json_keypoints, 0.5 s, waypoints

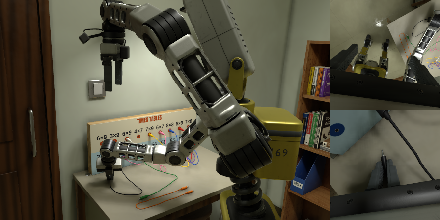R 522 -406 15, 10 -46 -88, -98 -22 0, 11. L 401 -42 523, 0 0 -100, 0 -100 0, 110. Base. Camera 176 805 668, 8 -97 -25, -100 -9 3
{"right": {"points": [510.1, -351.4, 121.3, 537.3, -403.0, 15.3, 507.5, -409.5, 15.3]}, "left": {"points": [401.0, -42.3, 643.0, 401.1, -107.3, 523.0, 401.0, 22.7, 522.9]}, "base": [0.0, 0.0, 0.000]}

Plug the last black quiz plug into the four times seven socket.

{"right": {"points": [504.9, -347.0, 171.3, 528.3, -399.1, 65.3, 508.8, -404.0, 65.3]}, "left": {"points": [401.1, -42.3, 643.0, 401.2, -107.3, 523.0, 401.1, 22.7, 523.0]}, "base": [-0.1, 0.1, 0.000]}
